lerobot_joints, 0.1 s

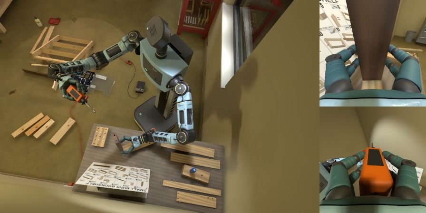R joints 68 12 -17 58 -61 86 -132, 576 -39 564, -13 99 10, 95 15 -28, 33, tips 19 -22 128, 19 27 130, -19 25 131, -19 -24 131. L joints 59 58 -115 101 -67 -53 -127, 541 218 137, 94 -31 -11, -31 -95 1, 56, tips 20 35 130, 19 -37 131, -19 -37 131, -19 35 131. Torso joints 793. Base. Camera 577 520 1441, -31 -27 -91, -78 63 8
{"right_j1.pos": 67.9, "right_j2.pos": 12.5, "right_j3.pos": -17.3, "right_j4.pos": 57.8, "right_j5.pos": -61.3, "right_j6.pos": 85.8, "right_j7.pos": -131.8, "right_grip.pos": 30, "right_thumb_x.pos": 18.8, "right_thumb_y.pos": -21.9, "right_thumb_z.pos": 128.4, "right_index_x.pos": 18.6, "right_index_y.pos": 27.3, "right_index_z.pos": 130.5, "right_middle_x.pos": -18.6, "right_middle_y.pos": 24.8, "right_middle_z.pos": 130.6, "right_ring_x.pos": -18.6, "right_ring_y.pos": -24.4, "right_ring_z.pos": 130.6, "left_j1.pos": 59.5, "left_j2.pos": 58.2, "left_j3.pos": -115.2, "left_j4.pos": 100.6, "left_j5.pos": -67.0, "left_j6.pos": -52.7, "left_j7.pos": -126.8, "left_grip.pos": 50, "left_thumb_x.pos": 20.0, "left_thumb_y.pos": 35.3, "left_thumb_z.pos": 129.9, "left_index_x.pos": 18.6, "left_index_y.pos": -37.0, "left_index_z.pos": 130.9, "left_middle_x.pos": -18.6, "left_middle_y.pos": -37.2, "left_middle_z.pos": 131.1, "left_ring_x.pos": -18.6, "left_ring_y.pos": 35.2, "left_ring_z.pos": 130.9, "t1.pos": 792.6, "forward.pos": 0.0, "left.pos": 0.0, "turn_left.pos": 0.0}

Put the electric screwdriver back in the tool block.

{"right_j1.pos": 67.8, "right_j2.pos": 12.6, "right_j3.pos": -17.2, "right_j4.pos": 58.1, "right_j5.pos": -61.3, "right_j6.pos": 85.7, "right_j7.pos": -131.7, "right_grip.pos": 16, "right_thumb_x.pos": 18.2, "right_thumb_y.pos": 17.0, "right_thumb_z.pos": 105.4, "right_index_x.pos": 18.6, "right_index_y.pos": -30.3, "right_index_z.pos": 83.6, "right_middle_x.pos": -18.6, "right_middle_y.pos": -30.1, "right_middle_z.pos": 83.6, "right_ring_x.pos": -18.6, "right_ring_y.pos": 30.2, "right_ring_z.pos": 83.7, "left_j1.pos": 58.3, "left_j2.pos": 56.9, "left_j3.pos": -115.2, "left_j4.pos": 98.7, "left_j5.pos": -67.1, "left_j6.pos": -52.6, "left_j7.pos": -126.0, "left_grip.pos": 37, "left_thumb_x.pos": 19.1, "left_thumb_y.pos": -8.9, "left_thumb_z.pos": 110.2, "left_index_x.pos": 17.6, "left_index_y.pos": 25.8, "left_index_z.pos": 90.0, "left_middle_x.pos": -19.6, "left_middle_y.pos": 25.8, "left_middle_z.pos": 90.0, "left_ring_x.pos": -19.6, "left_ring_y.pos": -25.8, "left_ring_z.pos": 89.9, "t1.pos": 792.9, "forward.pos": -0.1, "left.pos": -0.1, "turn_left.pos": 0.0}
